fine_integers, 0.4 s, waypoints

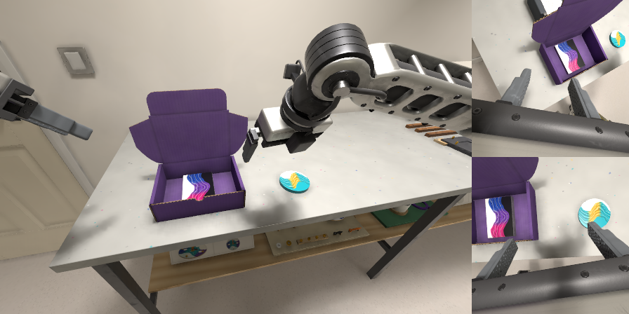R 426 -159 175, 49 6 -87, 12 -99 0, 110. L 453 203 249, 43 -44 -79, -61 -79 11, 59. Base. Head -11 36. Camera 126 -18 388, 80 -16 -58, -20 -98 0
42600,-15942,17483,-30009,-1846,-7985,11000,45271,20302,24901,25805,-8278,8275,5889,0,0,0,-2007,6198

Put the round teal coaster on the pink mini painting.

46121,-25485,9598,-30283,-357,-8145,11000,51064,20920,22278,26616,-11034,6620,3963,3,2,0,-1993,6199
